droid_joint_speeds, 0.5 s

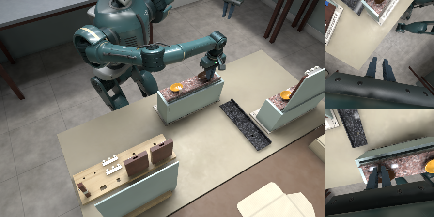R joints 104 -7 -104 66 -71 82 -85, 471 100 207, 1 0 -100, -42 -91 -1, 11. L joints 126 65 -96 100 111 -113 -51, 397 342 381, 0 -1 -100, -100 0 0, 18. Torso joints 382. Base. Camera 764 -686 1039, -35 48 -81, 81 59 0

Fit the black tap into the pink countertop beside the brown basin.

[-0.02, -0.01, -0.01, -0.01, -0.01, -0.01, 0.00, 0.94, 0.00, 0.00, 0.00, 0.00, 0.00, 0.00, 0.00, 0.84, 0.000, 0.000, 0.000, 0.000]
